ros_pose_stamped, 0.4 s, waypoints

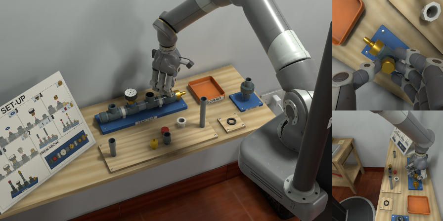R 693 -33 87, 0 0 -100, -35 94 0, 24, tips 0 -24 175, 30 20 177, 0 24 178, -30 19 177. Base. Camera -484 941 1395, 56 -46 -68, -64 -77 -1
pose: {position: {x: 0.6929, y: -0.0332, z: 0.0871}, orientation: {x: 0.179, y: -0.984, z: 0.000, w: 0.001}}
gripper: {position: 0.0240}
thumb: {thumb_x: 0.0000, thumb_y: -0.0236, thumb_z: 0.1746}
index: {index_x: 0.0303, index_y: 0.0195, index_z: 0.1768}
middle: {middle_x: 0.0000, middle_y: 0.0236, middle_z: 0.1777}
ring: {ring_x: -0.0303, ring_y: 0.0191, ring_z: 0.1769}
base: {forward: 0.0000, left: 0.0000, turn_left: 0.000}

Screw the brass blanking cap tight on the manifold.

pose: {position: {x: 0.6925, y: -0.0330, z: 0.0877}, orientation: {x: 0.051, y: -0.999, z: 0.000, w: 0.001}}
gripper: {position: 0.0080}
thumb: {thumb_x: 0.0000, thumb_y: -0.0010, thumb_z: 0.1651}
index: {index_x: 0.0303, index_y: 0.0089, index_z: 0.1733}
middle: {middle_x: 0.0000, middle_y: 0.0060, middle_z: 0.1720}
ring: {ring_x: -0.0303, ring_y: 0.0083, ring_z: 0.1734}
base: {forward: 0.0001, left: 0.0000, turn_left: 0.000}
